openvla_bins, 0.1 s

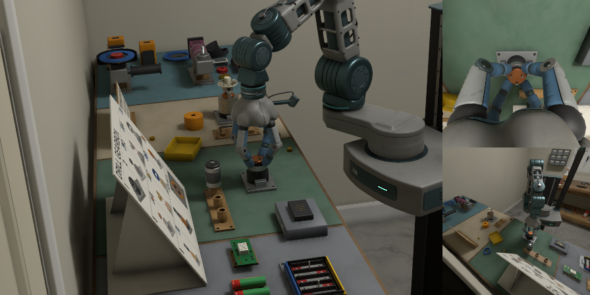R 85 22 1793, 6 91 41, -59 36 -72, 33, tips 0 -25 157, 27 0 157, 0 26 157, -25 0 158. Base. Camera 838, -6 -91 -41

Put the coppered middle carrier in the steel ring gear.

128 128 128 128 128 128 55 128 126 128 130 128 128 128 131 129 125 128 129 128 128 128
